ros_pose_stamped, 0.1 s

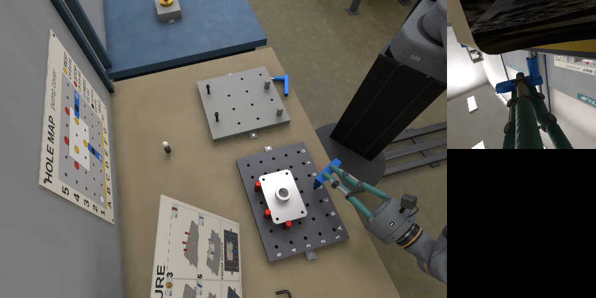R 553 -31 951, -12 -99 -2, 85 -10 -52, 19. Base. Camera 923 -52 1606, -34 -33 -88, -64 77 -4
pose: {position: {x: 0.5530, y: -0.0309, z: 0.9505}, orientation: {x: 0.386, y: 0.600, z: -0.631, w: 0.304}}
gripper: {position: 0.0191}
base: {forward: 0.0000, left: 0.0000, turn_left: 0.000}

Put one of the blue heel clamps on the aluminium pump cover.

pose: {position: {x: 0.5529, y: -0.0294, z: 0.9475}, orientation: {x: 0.387, y: 0.591, z: -0.635, w: 0.312}}
gripper: {position: 0.0002}
base: {forward: 0.0001, left: -0.0001, turn_left: 0.000}
